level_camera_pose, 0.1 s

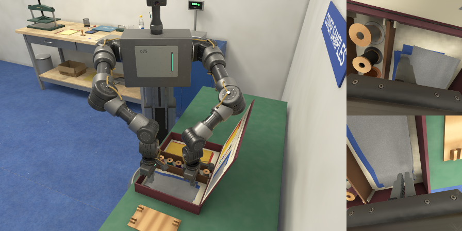R -101 894 791, 0 100 1, -39 1 -92, 5. L 98 932 802, 5 100 3, -41 5 -91, 0. Base. Camera 1752, 0 56 83, 100 0 0
R475723448500600501461501408005 L524733451505600503459505409000 B500500500

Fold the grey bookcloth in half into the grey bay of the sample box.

R479724451500600501461501408000 L525733450505600503459505409000
